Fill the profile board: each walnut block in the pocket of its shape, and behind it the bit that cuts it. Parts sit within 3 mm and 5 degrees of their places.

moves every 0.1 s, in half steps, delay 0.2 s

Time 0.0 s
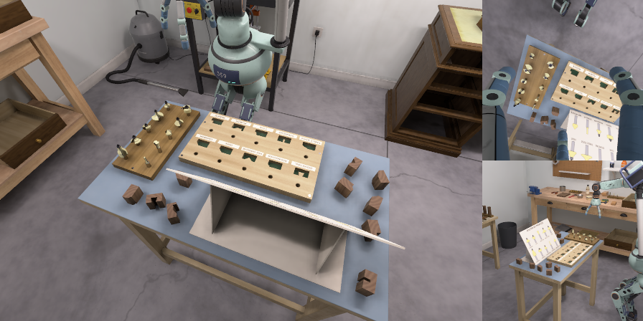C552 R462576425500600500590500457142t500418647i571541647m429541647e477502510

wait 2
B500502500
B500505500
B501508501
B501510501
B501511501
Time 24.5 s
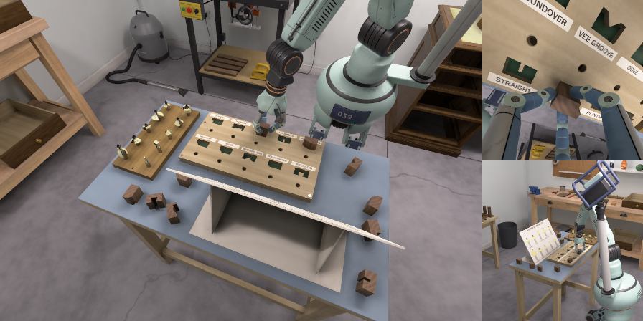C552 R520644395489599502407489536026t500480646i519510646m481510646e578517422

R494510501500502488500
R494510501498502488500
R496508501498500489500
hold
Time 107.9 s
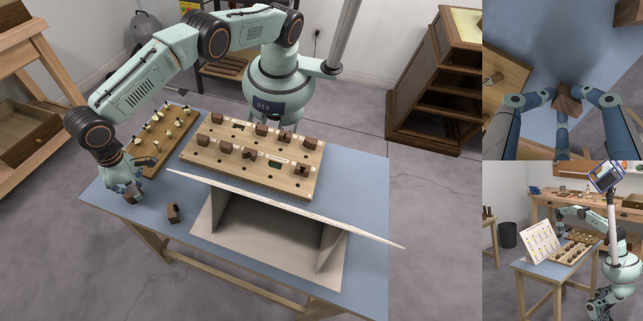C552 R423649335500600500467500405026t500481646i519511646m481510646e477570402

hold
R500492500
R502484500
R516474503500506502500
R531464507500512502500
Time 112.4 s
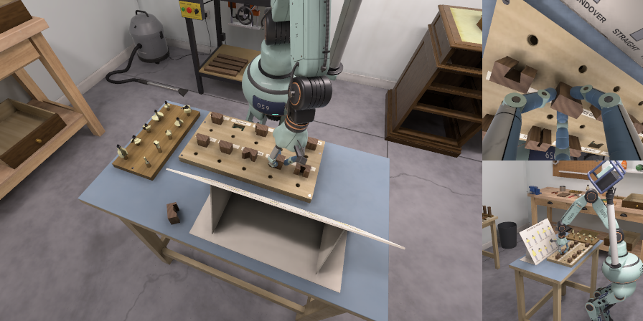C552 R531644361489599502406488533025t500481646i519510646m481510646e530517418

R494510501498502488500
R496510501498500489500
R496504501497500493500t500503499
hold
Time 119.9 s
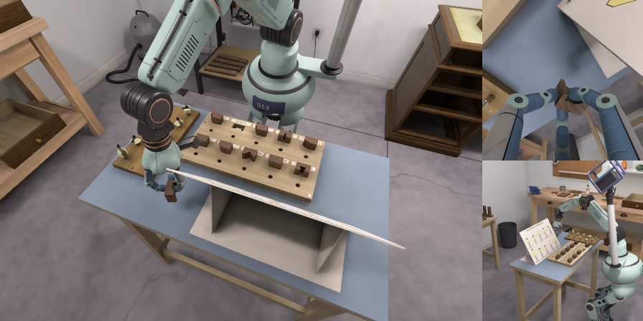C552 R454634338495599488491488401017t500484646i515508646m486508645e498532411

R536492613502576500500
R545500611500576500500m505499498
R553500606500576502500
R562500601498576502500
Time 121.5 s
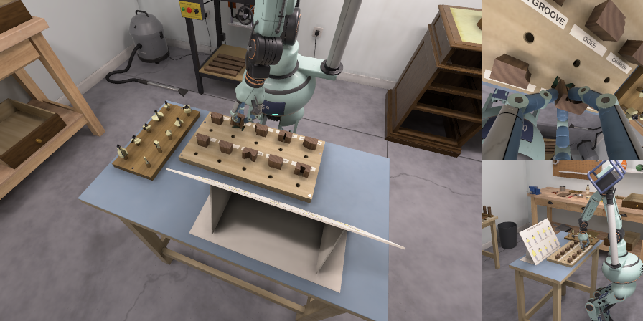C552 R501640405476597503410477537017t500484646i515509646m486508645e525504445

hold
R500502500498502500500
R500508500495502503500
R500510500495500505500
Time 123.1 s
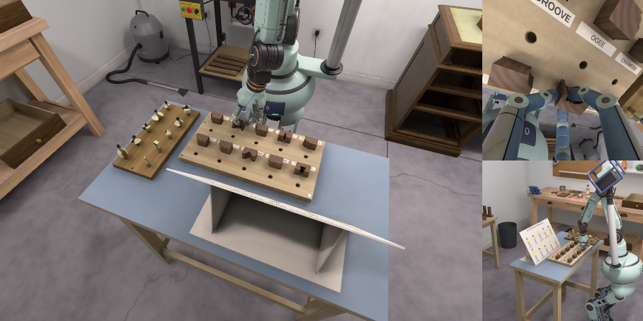C552 R501644405478597506410477536017t500484646i515509645m486508645e523506440

R494508501498500486500
R494510501496502487500i493497497
R496508499497502491500m505500498
R498502500
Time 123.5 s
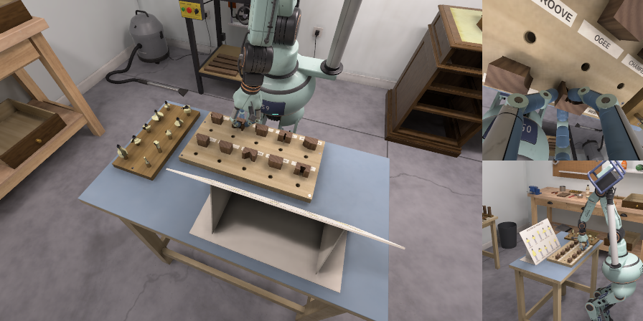C552 R500646405487599506408485537017t500484646i515509645m486508645e521507438

hold
hold
Rm505499499
Rt500501500i497499499m502500500
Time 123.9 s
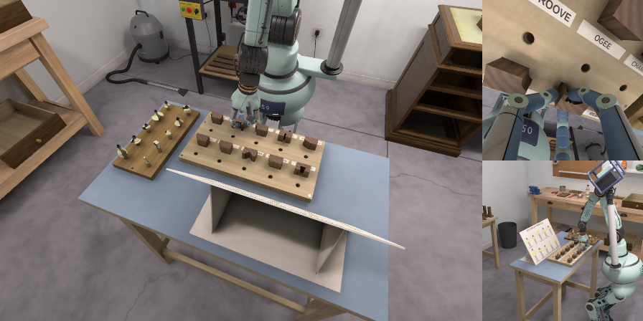C552 R500646404488599506408487537018t500484645i515509645m485509646e521507438

Rt500499500i501500500m499500500
Rt500497500i502501500m498501500
Rt500495500i504502500m496502500
Rt500492500i506504500m493504500
Rt500493501
Rt500495501i504502501m496503501
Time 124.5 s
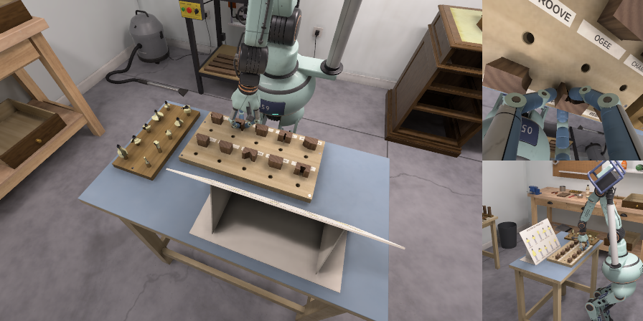C552 R500646404488599506408487537026t500479646i518511646m482510646e521507438

Ri502501501
Rm499501501
Rt500499500
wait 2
R500496500
R500488500
R500478500
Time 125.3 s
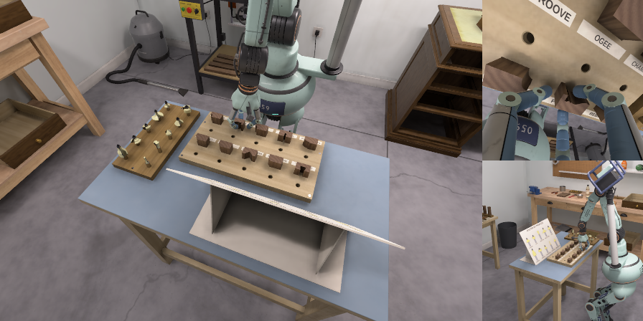C552 R500646404488599506408487537037t500474646i523513647m477513647e521506439

R500470500
R500462500
R498458498t500505500i496497500m504497500
R487464492500498500500
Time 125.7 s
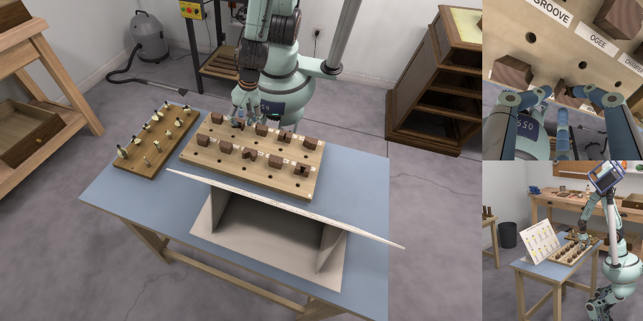C552 R500641404488599506408487537037t500474646i523513647m477513647e523504445

R470472485500494498500t500505500i496497500m505497500
R452486474501492496500i497499499m503498499
R437496463501490496500t500505498i493496497m507496497
R419500452500488498500t500502499i497499499m503499499
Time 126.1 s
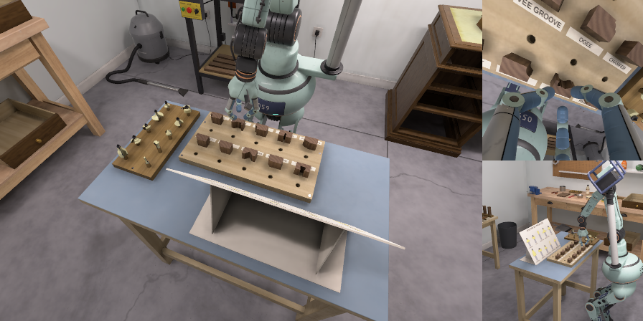C552 R496634402489599505407488534027t500479646i519510647m481511647e523503447

R406500446498486498500t500504499i494497498m506497498
R400502443499484496500t500498501i502501501m498501501
R398502443499484496500
R398500443499484496500i504502502m496502502
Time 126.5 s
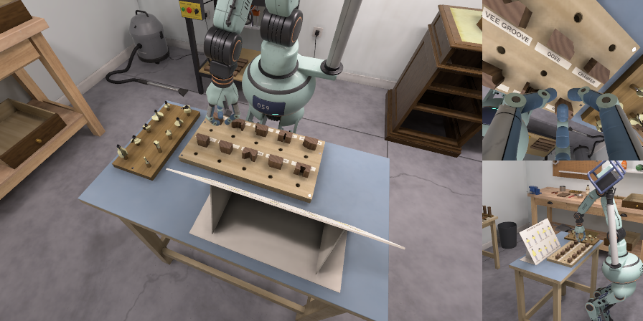C552 R478633391492600504404491526017t500482645i514508645m486508645e514509437

R400500443499484496500
R400500443498484498500
R400500443496484497500
R400502443496484497500
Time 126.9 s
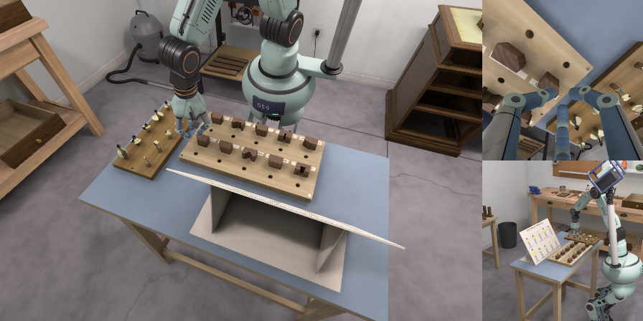C552 R457633378496600503401496514024t500480646i517510646m483510647e501518427

R404502446496484497500
R419500452498488498500
R433502463498490498500
R454510472498492500500
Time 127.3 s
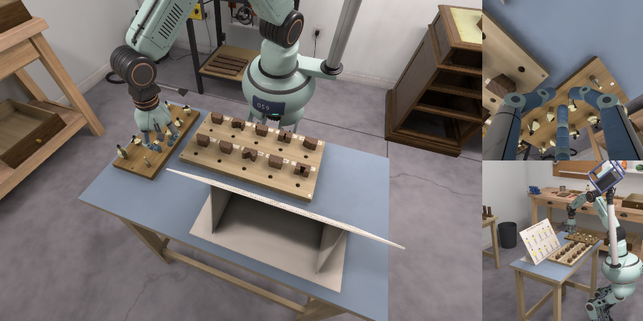C552 R436634366499600501400499502024t500480646i517510647m483510647e488531419

R469518481
R483514491498498502500
hold
hold
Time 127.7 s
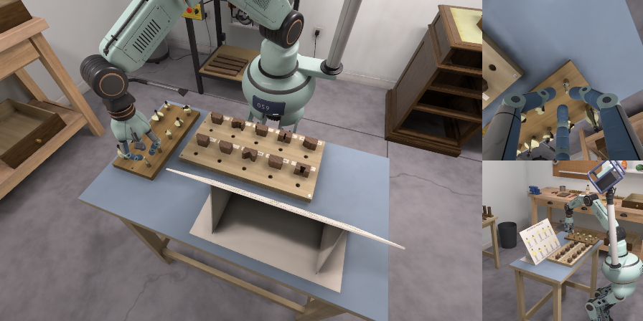C552 R427636360500600501400500497024t500480646i517510647m483510647e483538415

hold
R500508500
R500516498
R500524498
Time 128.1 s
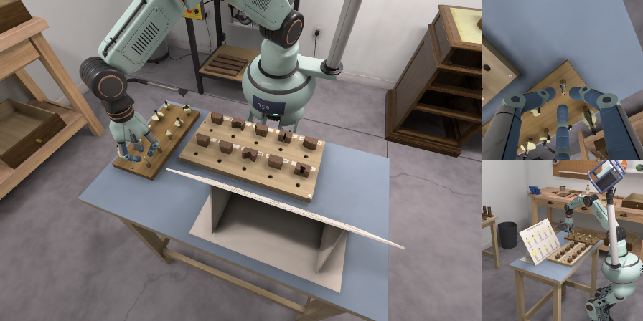C552 R427636360500600500400500497024t500480646i517510647m483510647e483538415

R500528500
R500530500
R500530500
R500526500
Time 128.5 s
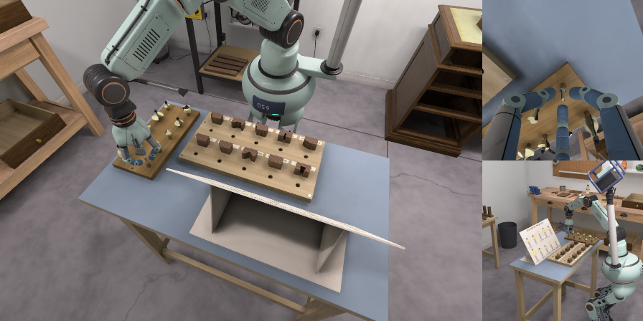C552 R427642360500600500400500497024t500480646i517510647m483510647e482541414

R500520500t500504500i496498500m505497500
R500512500
R500506500t500504500i495497500
Rt500504501i495497500m505497500
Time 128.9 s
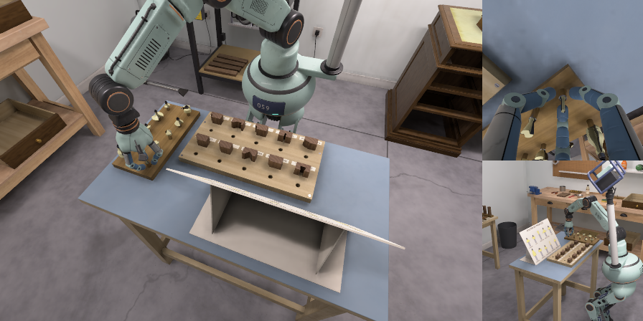C552 R427647360500600500400500497021t500481646i516509647m484509647e481543413

Rt500504501i495497500m505497500
Rt500505500i495497500m505497500
Rt500506499i499500499m501499499
R500502500t500504498i495497497m505497497
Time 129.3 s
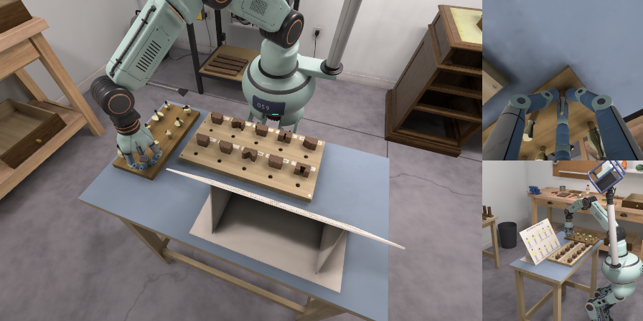C552 R427647360500600500400500497010t500486647i511507647m489506648e481543413

Rt500506496i491495494m509495494
Rt500507496i488493494m512493493
Ri489493494
hold
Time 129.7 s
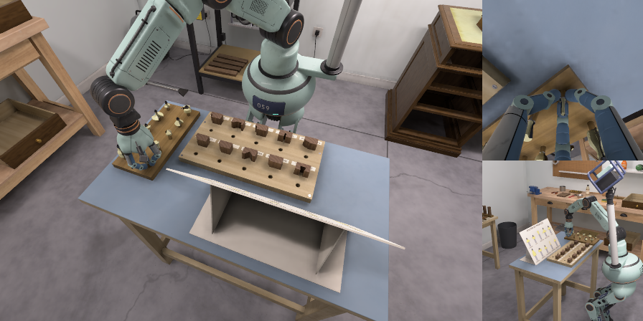C552 R427647360500600500400500497008t500488647i511506647m490506647e481543413

hold
R500494500
R500488500
R500482500
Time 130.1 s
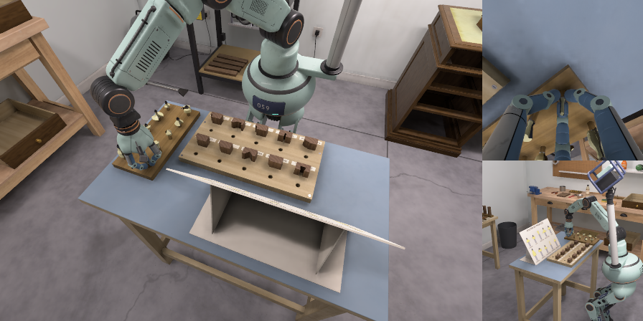C552 R427647360500600500400500497008t500488647i510506647m490506647e481543413

R500478500
R500470500
R502464500
R516462503
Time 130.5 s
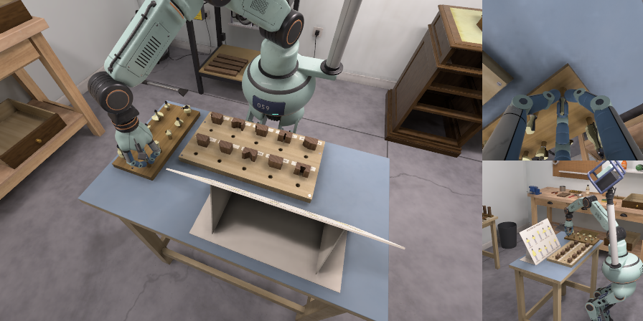C552 R427643360500600500400500497008t500487647i510506647m490506647e482540414

R536460506
R560460508
R579468511
R601480515500500498500
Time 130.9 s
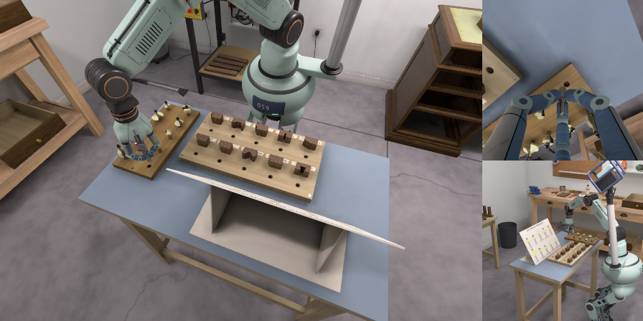C552 R432635361499600500400499497008t500487647i510506647m490506647e488532417

R619492518
R625500519
R625500519
R624500520
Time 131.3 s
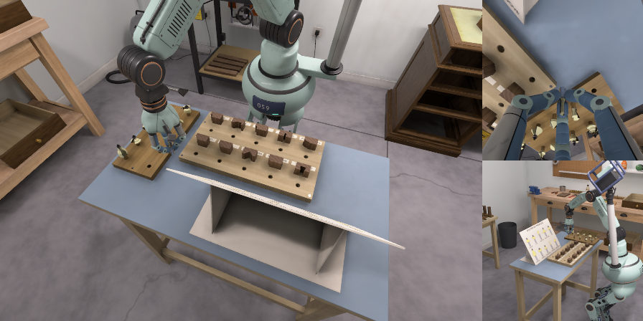C552 R454631364499600500400499497008t500487647i510506647m490506647e502520423

R624500520
R627500519
R623500518
R623500518
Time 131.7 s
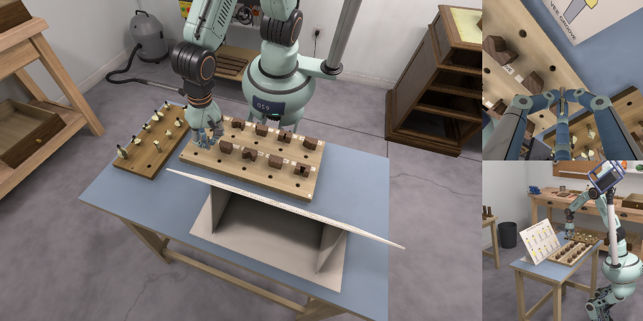C552 R482631369499600500400499497008t500487647i510506647m490505647e514512429

R625502519
R623512518
R623522518
R605532515498500498500
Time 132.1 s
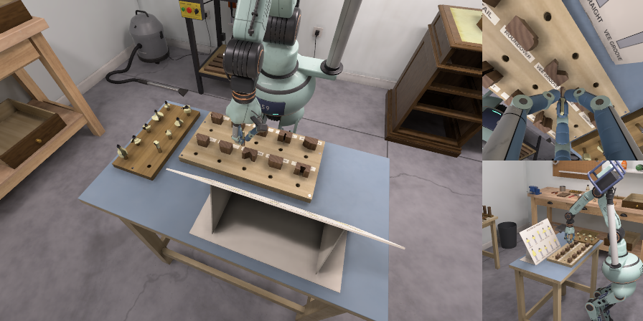C552 R508632374499600500400499497008t500487647i510506647m490505647e523508435

R581536511m511495494
R558530507
R540520505
R522510504
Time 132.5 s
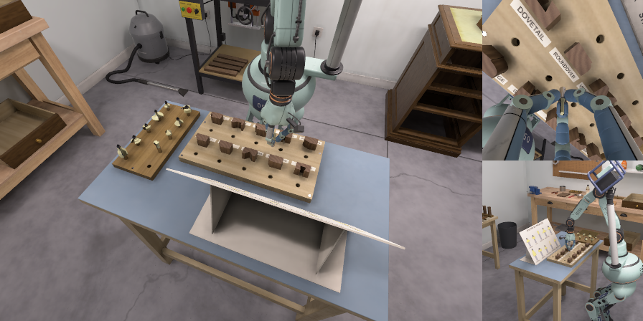C552 R529639378499600499400499497008t500488647i510506647m490506647e528508432

hold
R500500500500500498500
hold
hold
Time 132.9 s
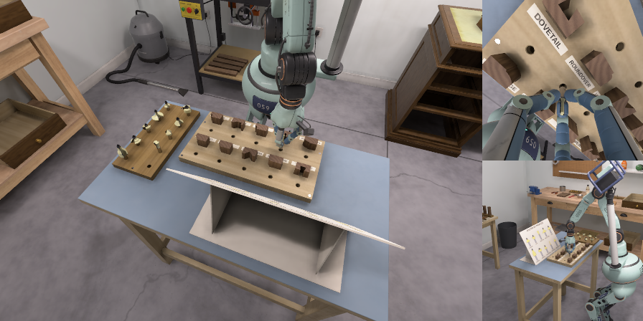C552 R533640378500600499400500497008t500488647i510506647m490506647e528509432

hold
R498504498
R498508498500500498500
R498508500
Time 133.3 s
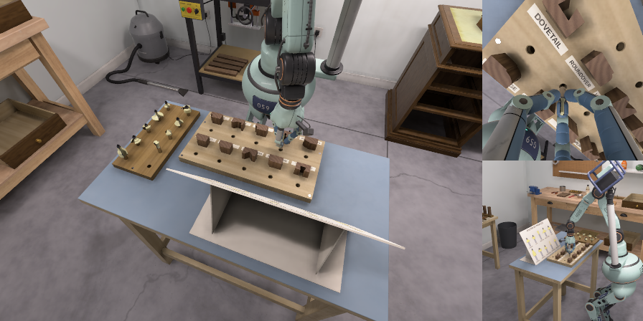C552 R533641378500600500400500497008t500488647i510506647m490506647e528509431

R498508502
R500510502
R502510500
R500510498
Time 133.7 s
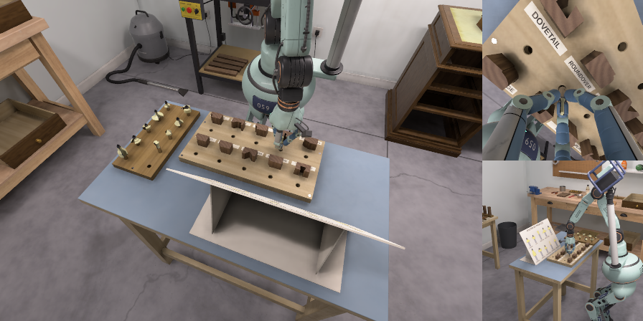C552 R533643378501600500400501497008t500488647i510506647m490506647e528510430

R500510500
R500510500
R500512500
R500512500
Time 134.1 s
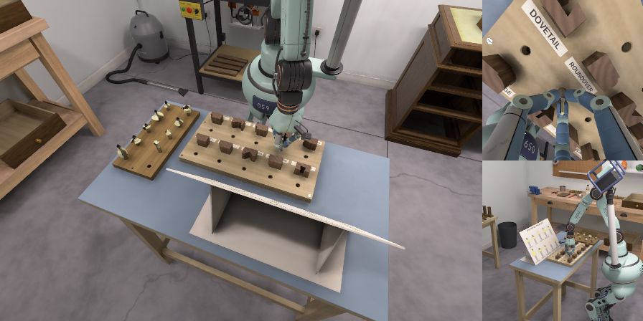C552 R533645378501600500400501497008t500488647i510506647m490506647e528511428

R500508500
R500506500
R500504500
R500502500
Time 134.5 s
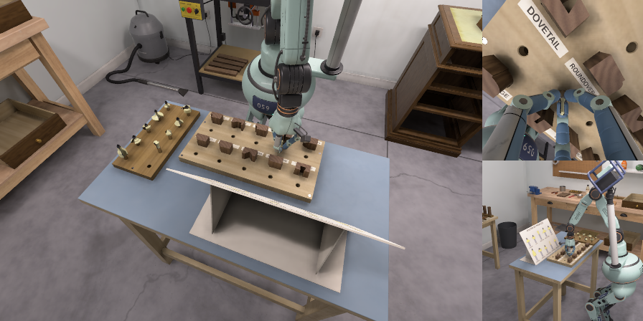C552 R533647378501600500400501497008t500488647i510506647m490506647e528512426

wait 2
Rt500504498i494497497m505497497
Rt500499500i499500500m501500500
Rt500498500i502501500m498501500
Rt500496500i504502500m497502500
Rt500493500i507504500m493504500
Rm493504500
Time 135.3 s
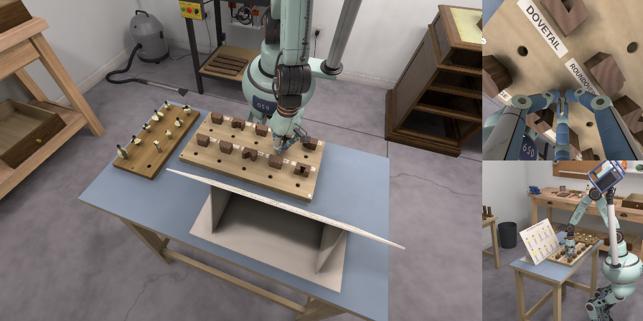C552 R533647378501600500400501497012t500485647i512507647m488507647e528512426

Rt500497500i504502500m495503500
Rm498501500
hold
hold
